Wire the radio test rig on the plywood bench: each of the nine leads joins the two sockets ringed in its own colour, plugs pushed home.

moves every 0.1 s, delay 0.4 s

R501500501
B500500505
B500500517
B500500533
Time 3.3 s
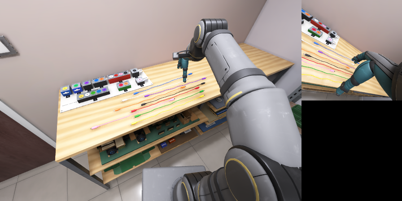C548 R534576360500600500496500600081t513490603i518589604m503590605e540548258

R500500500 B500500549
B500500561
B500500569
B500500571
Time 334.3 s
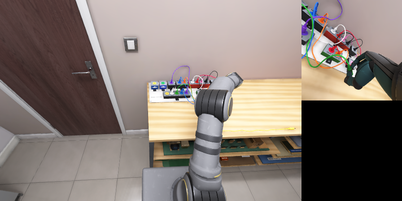C547 R595631392506600504532494594003t515526590i516546592m506538553e537565307

R422492540511505532500
R422496541511508531500
R422500542511512529500
R422503542510516527500
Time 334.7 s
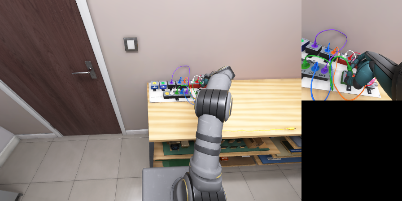C547 R571624404472595517533493594003t515526590i516546592m506538553e536564307

R423505542510520523500e475511510
R427508542509522520500e472515512
R437516537508521515500e474520515
R451524531506518511500e478524517
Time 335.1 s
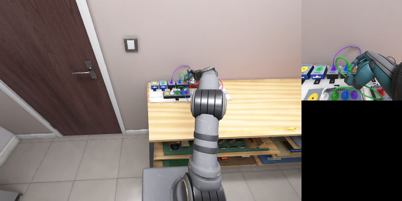C547 R545622417446578530543495590003t515527590i516546592m506538553e534566309

R467532524504513507500e480528517
R479537518502508504500e480531517
R489536513t501506497
R494530509t500504498i500496497
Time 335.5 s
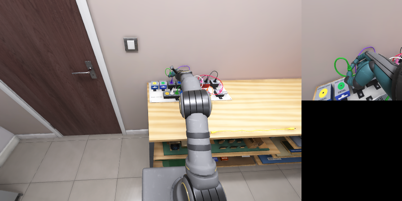C547 R523624430440562550562497578003t515527590i516546592m506538553e526570312

R498520505t501503499i500497498m500500501
hold
R500504501
Rt500503499m500499501
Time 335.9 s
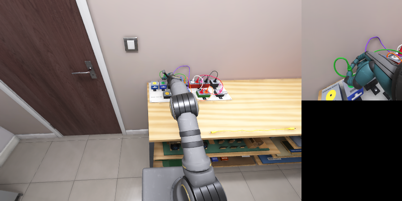C547 R516635436442558556569499573003t515526590i516546592m506538553e520579317

hold
hold
R500505500501500502500
R500509500502500503500
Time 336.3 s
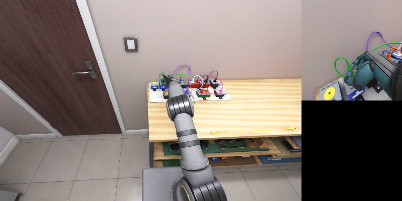C547 R516639437442558557569499572003t515526590i516546592m506538554e518583319

R500512500503500503500
R500511500
R500507500
hold
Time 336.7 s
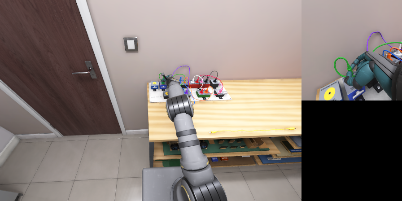C547 R516640437441558557569499572003t515526590i516546592m506537554e518583319

Rt500504498i500496498
hold
hold
hold
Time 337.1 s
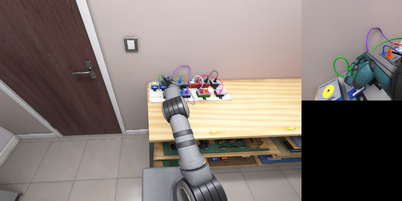C547 R515643437440555558569499572003t515526590i516546592m506537554e515587320

hold
hold
hold
Rt500507497i501493496m500500501
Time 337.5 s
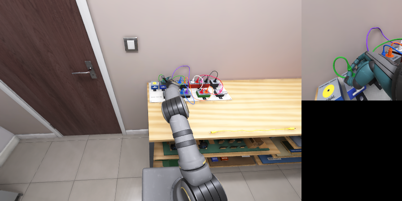C547 R515643437440555558569499572003t515526590i516546592m506537554e515587320

R501501500t501511495i502489494
R501503500t501512495i502488493m500501499
R501506500
R501508500t501515493i502486491
R501510500t501518491i502484489m500500499
R501510500t502520489i503482487
R501511500t502522487i504480484
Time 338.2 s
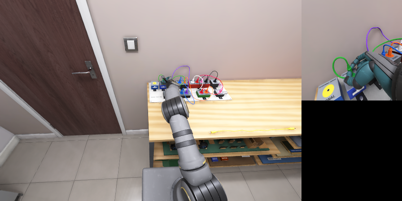C547 R515643437440555558569499572003t515526590i517546592m506537554e515587320

Rt503524484i505478481
Rt503525484i506477480
Rt502525483
hold
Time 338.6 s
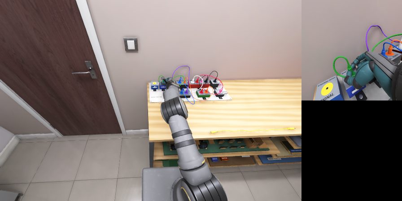C547 R515645437440555558569499572002t516527591i516546593m506538553e514588321

hold
R501500499t502522486i505479483
R503495498t500510495i502493493m500499504
R507485494t498493499i499512498m500500505
R512473489t497486500i498519498m500498507
R516458485t497486500i497521499m500500506
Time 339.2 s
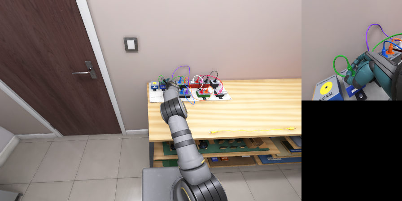C547 R515646438440555558569498572002t516528591i516546593m506538553e514589321

R519450482499500500500t498490501i497511500
R530448474496498496500t500496500
R545451464493496492500t500499500i499500501
R557463453490493487500
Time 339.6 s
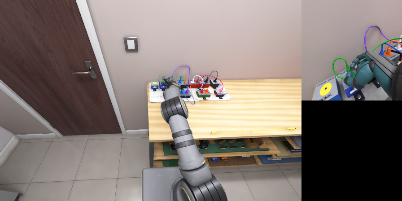C547 R517643436440555558569499572010t515523590i516555591m506537558e514586319

R565477446488491484500
R568490441488489483500i500499500
R569500438488487483500
R567509435489484483500
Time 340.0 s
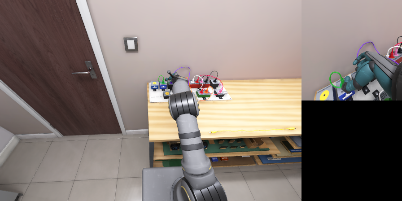C547 R525628429441558556568499573026t513513591i513566591m506537562e520572313

R564515433490482484500
R561520432492480486500
R557524430494478488500
R553527428496476491500e525500496
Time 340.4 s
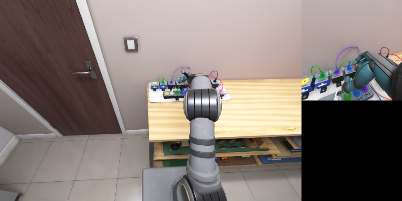C547 R545623412447573543560496580025t513513591i513565592m506537562e528561303

R549529426497475493500
R545529424497474496500
R542526422497473498500
R538522419497472500500
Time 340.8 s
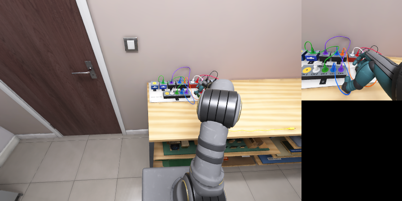C547 R566630388454585524539495592025t513513591i513565592m506537562e537557298

R534520419497471502500
R526522427497474503500
R517526440497479503500
R507528460498486502500
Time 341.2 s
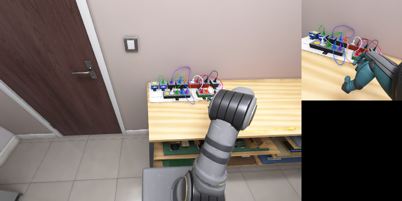C547 R579638367454588511516496599025t513513591i513565592m506537562e543558298

R500527477e512513509
R498519490
R498511496
R499504499500499500500
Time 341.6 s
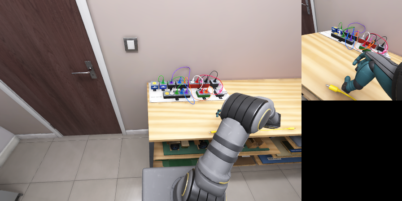C547 R588644344452587495489499599025t513513591i513565592m506537562e554563299

hold
hold
hold
hold
